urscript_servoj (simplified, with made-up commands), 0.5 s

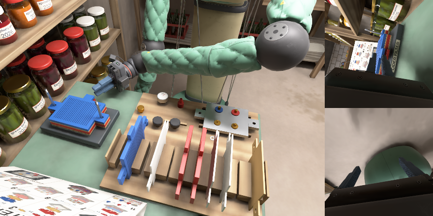R joints 23 -4 126 29 105 48 8, 267 -297 198, -36 34 -87, -87 -46 18, 110. L joints 69 5 -119 99 -28 -81 -154, 679 -271 914, 91 -40 -7, -8 -1 -100, 15. Torso joints 815. Base. Camera 1115 158 1441, -62 -25 -74, -37 93 -1
right: servoj([0.4077, -0.0741, 2.1937, 0.5034, 1.8402, 0.8302, 0.1365])
right: rq_move(0)
left: servoj([1.2079, 0.0808, -2.0705, 1.7235, -0.4829, -1.4145, -2.6818])
left: rq_move(220)
set_torso([0.815])
set_base([0.000, 0.000, 0.0000])

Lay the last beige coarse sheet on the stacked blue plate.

right: servoj([0.4074, -0.0737, 2.1933, 0.5021, 1.8396, 0.8301, 0.1378])
left: servoj([1.2057, 0.3079, -1.9405, 1.9432, -0.3262, -1.3622, -2.5420])
left: rq_move(210)
